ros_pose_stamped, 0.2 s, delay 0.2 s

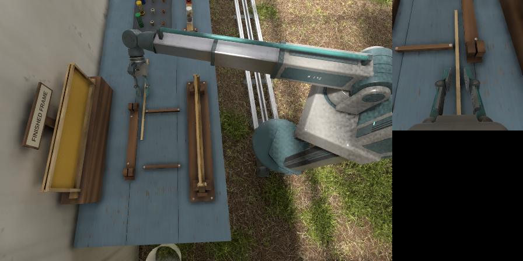R 844 322 33, -32 60 -74, 88 47 0, 28. Base. Camera 408 602 792, 16 -28 -95, -90 -45 -2
pose: {position: {x: 0.8444, y: 0.3219, z: 0.0331}, orientation: {x: -0.481, y: -0.798, z: -0.187, w: 0.311}}
gripper: {position: 0.0281}
base: {forward: 0.0000, left: 0.0000, turn_left: 0.000}

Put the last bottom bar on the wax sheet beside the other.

pose: {position: {x: 0.8424, y: 0.3252, z: 0.0227}, orientation: {x: -0.481, y: -0.798, z: -0.187, w: 0.311}}
base: {forward: 0.0001, left: -0.0001, turn_left: 0.000}
